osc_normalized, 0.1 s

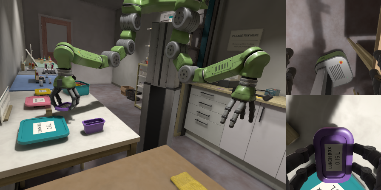R 571 -154 82, 0 0 -100, -52 85 0, 57, tips 19 -36 146, 18 38 146, -18 37 146, -18 -36 146. L 215 552 135, 0 0 -100, 92 -40 0, 126, tips 18 74 147, 18 -74 147, -18 -74 147, -18 74 147. Base. Camera 956 564 357, -80 -55 -24, -58 81 10

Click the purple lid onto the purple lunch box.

[-0.035, 0.121, -0.002, -0.001, 0.007, -0.180, 0.33, 0.000, 0.000, 0.000, 0.000, 0.000, 0.000, 0.000, 0.000, 0.000, 0.000, 0.000, 0.000, 0.000, 0.000, 0.000, 0.000, 0.000, 0.000, -1.00, 0.000, 0.000, 0.000, 0.000, 0.000, 0.000, 0.000, 0.000, 0.000, 0.000, 0.000, 0.000, 0.000, 0.000, 0.000]
